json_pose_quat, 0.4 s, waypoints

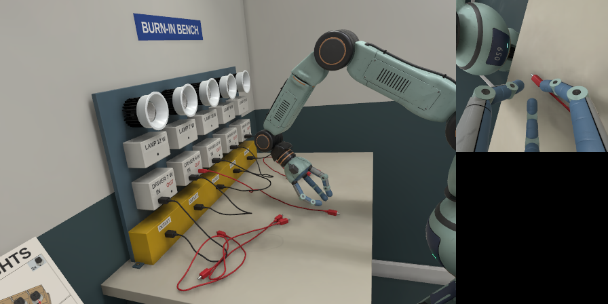R 330 -42 853, -69 20 -70, 67 -20 -72, 29, tips 0 -23 147, 19 12 146, -19 11 147. Base. Camera 180 926 1298, 41 -87 -27, -91 -39 -13
{"arm": {"position": [0.330, -0.042, 0.853], "rotation": [0.312, -0.738, -0.551, 0.233], "gripper": 0.029, "thumb": [0.000, -0.023, 0.147], "index": [0.019, 0.012, 0.146], "middle": [-0.019, 0.011, 0.147]}, "base": [0.000, 0.000, 0.000]}

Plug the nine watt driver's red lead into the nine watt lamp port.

{"arm": {"position": [0.309, -0.033, 0.830], "thumb": [0.000, -0.022, 0.146], "middle": [-0.019, 0.012, 0.147]}}
